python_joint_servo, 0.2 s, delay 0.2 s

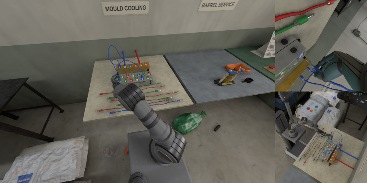R joints -44 47 -15 98 32 -48 -95, 634 226 128, 88 -47 -10, 48 88 0, 8, tips 13 27 104, 20 47 106, 4 47 104. Torso joints 558. Base. Head -9 52. Camera 13 147 674, 62 -9 -78, -15 -99 0
arm.servo_j([-0.765, 0.821, -0.264, 1.702, 0.554, -0.845, -1.655])
arm.gripper.move(0.008)
arm.move_thumb(0.013, 0.027, 0.104)
arm.move_index(0.020, 0.047, 0.106)
arm.move_middle(0.004, 0.047, 0.104)
torso.move(0.558)
base.move(0.000, 0.000, 0.000)
head.move(-0.149, 0.899)

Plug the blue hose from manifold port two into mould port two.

arm.servo_j([-0.733, 0.880, -0.266, 1.608, 0.534, -0.803, -1.642])
arm.gripper.move(0.000)
arm.move_thumb(0.015, 0.052, 0.094)
arm.move_index(0.017, 0.033, 0.099)
arm.move_middle(0.004, 0.037, 0.099)
